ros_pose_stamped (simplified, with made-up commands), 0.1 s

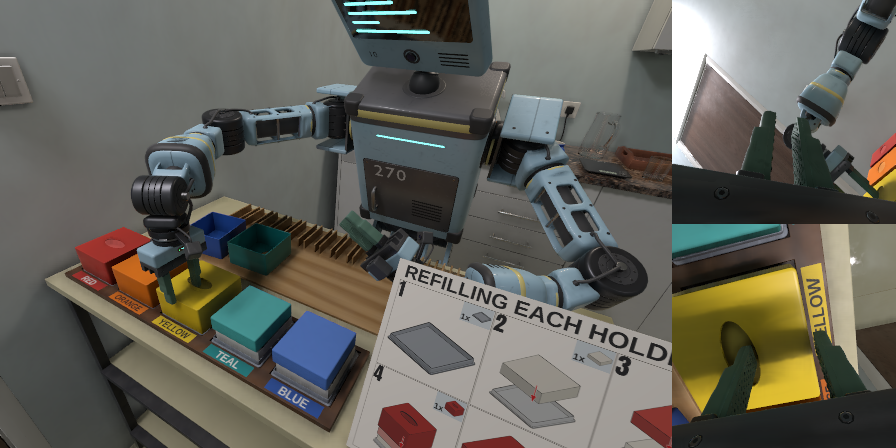R 628 -297 888, 1 2 -100, 100 0 1, 52. L 462 -10 1055, 7 -84 54, -28 -54 -80, 16. Base. Camera 941 194 1339, -79 -38 -49, -46 88 5
right_pose: {position: {x: 0.6280, y: -0.2970, z: 0.8878}, orientation: {x: -0.706, y: -0.709, z: -0.008, w: 0.003}}
right_gripper: {position: 0.0516}
left_pose: {position: {x: 0.4618, y: -0.0104, z: 1.0555}, orientation: {x: 0.097, y: -0.468, z: 0.872, w: 0.108}}
left_gripper: {position: 0.0163}
base: {forward: 0.0000, left: 0.0000, turn_left: 0.000}

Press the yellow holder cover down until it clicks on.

right_pose: {position: {x: 0.6174, y: -0.2967, z: 0.8973}, orientation: {x: -0.705, y: -0.709, z: -0.008, w: 0.004}}
left_pose: {position: {x: 0.4617, y: -0.0104, z: 1.0555}, orientation: {x: 0.097, y: -0.468, z: 0.872, w: 0.108}}
base: {forward: -0.0001, left: 0.0000, turn_left: 0.000}
